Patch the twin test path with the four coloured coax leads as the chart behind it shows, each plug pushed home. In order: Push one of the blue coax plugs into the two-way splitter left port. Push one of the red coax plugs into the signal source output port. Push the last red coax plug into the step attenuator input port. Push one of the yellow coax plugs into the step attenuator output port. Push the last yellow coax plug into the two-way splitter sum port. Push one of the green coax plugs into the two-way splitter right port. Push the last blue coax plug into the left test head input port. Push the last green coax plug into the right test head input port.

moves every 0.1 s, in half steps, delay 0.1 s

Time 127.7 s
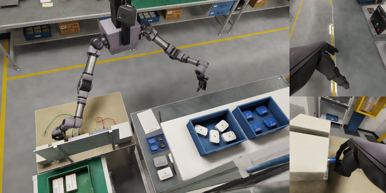C558 R357881368501595470400502505000t514538609i521551610m505544564r488542557l472540552e406816457 L658846483490583446425457449096t515512623i526394624m505394625r484394622l460398603e594814559

R507498491t504517490i499483488m500501499
R504498496
R504498498
R504498498
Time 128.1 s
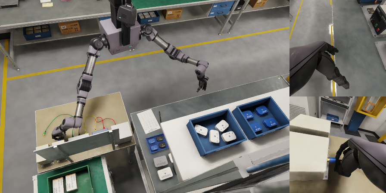C558 R357881368501595469400503504000t515538609i521551610m505545563r488542557l472540551e404819459 L658846483490583445425457449096t515512623i526394624m505394625r484394622l460398603e594814559

hold
hold
R502498498t503516491i499485489r500501499 L504486494498500498500
Rt502508495i499494494m500499503r500499502l500499502 L505472488496500496500
R500500500t501496500i501507498m500498508r500499505l501498506 L508452479492500495500
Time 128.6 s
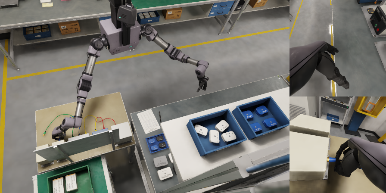C558 R357881368502595469400503504000t515538609i521551610m505545563r488543556l472540552e404820460 L658844482490583445425457449096t515512623i526394624m505394625r484394622l460398603e595813558

R500500502t501491500i501513500m500500508r500498509 L510436475489502493500
Rt501489501i501513501m500500506r500498507l500499505 L512420473487502491500
R498498504t500493500i500507501m500500504r500499504 L512408471485502491500
R498486506500502500500t500498500l500500502 L512406471485502491500
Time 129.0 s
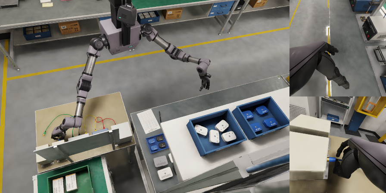C558 R357881368502595469400503504010t516529609i522564610m505544572r489540565l473538558e403821461 L661830476494578438422458454096t515512623i526394624m505394625r484394622l460398603e596808555

R497468510 L510402473483502489500
R491448515496506498500 L508402477483500489500
R484440519494508496500 L506402479485500489500
R466442529485514493500 L505402482485502489500
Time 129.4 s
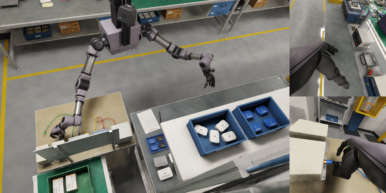C558 R356873371501594466400504507011t516528609i523565609m505544574r489540566l473538560e394824467 L663809471499571430419458459096t515512623i526394624m505394625r484394622l460398603e598801552

R449448536477518490500 L503402484485502489500
R435458545475522490500 L499414490487500491500
R430464550477524490500 L499424492487500491500
R426468548485526491500 L500440494489500493500
